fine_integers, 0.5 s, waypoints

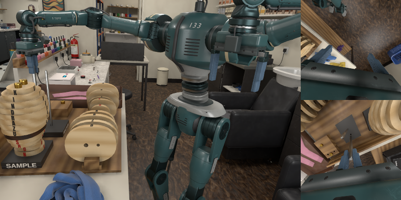R 584 -407 1099, 0 0 -100, 76 65 0, 13. L 292 335 1191, 0 0 -100, 0 100 0, 110. Base. Camera 825 606 1324, -64 -69 -34, -75 66 6
58371,-40668,109916,-13160,-28512,31,1318,29211,33538,119121,-4,-31415,-1,11000,0,0,0

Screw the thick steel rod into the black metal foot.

57860,-39867,109355,-13162,-28509,24,0,29178,33544,119128,-3,-31417,-1,11000,-14,-4,0
